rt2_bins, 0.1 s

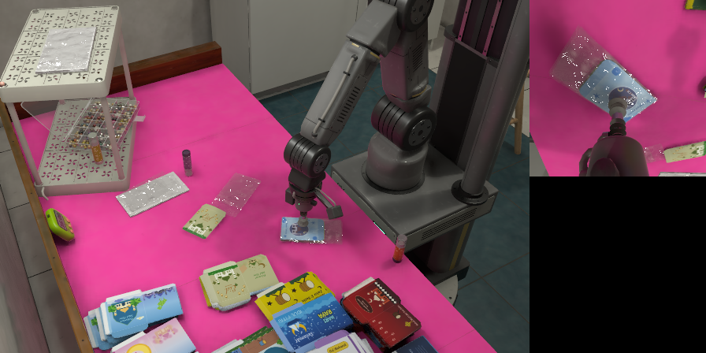R 383 75 26, 0 0 -100, 92 40 0, 40. Base. Camera 880 796 953, -36 -65 -67, -87 49 0

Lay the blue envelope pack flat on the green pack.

0 128 128 146 128 128 128 0 128 128 128
